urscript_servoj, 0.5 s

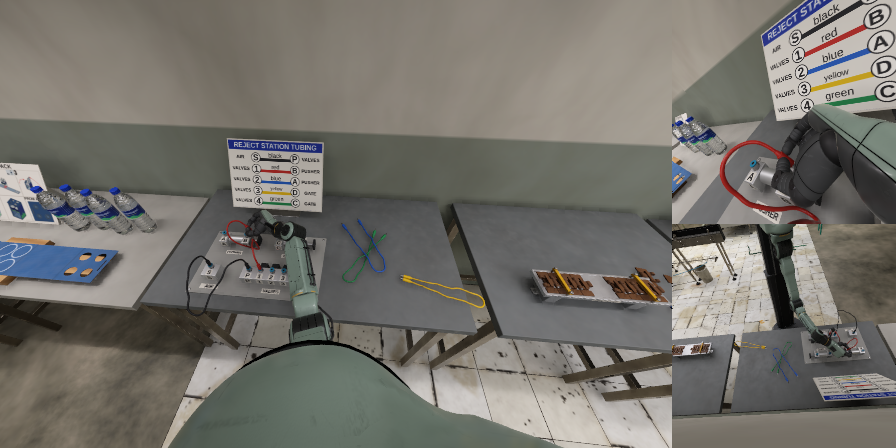R joints 0 25 73 50 -50 18, 788 180 98, 15 87 -48, 98 -19 -3, 0, tips 23 42 128, 25 67 130, 8 54 75, -14 52 67. Torso joints 670. Base. Head -15 48. Camera 107 -20 799, 65 -17 -74, -26 -97 0
servoj([0.0087, 0.4389, 1.2753, 0.8695, -0.8735, 0.3107])
rq_move(255)
set_thumb([0.023, 0.042, 0.128])
set_index([0.025, 0.067, 0.130])
set_middle([0.008, 0.054, 0.075])
set_ring([-0.014, 0.052, 0.067])
set_torso([0.670])
set_base([0.000, 0.000, 0.0000])
set_head([-0.2581, 0.8361])

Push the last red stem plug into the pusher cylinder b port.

servoj([-0.0338, 0.4678, 1.1395, 1.0295, -0.7593, 0.1733])
rq_move(254)
set_thumb([0.025, 0.053, 0.123])
set_index([0.028, 0.055, 0.122])
set_base([0.000, 0.000, 0.0003])
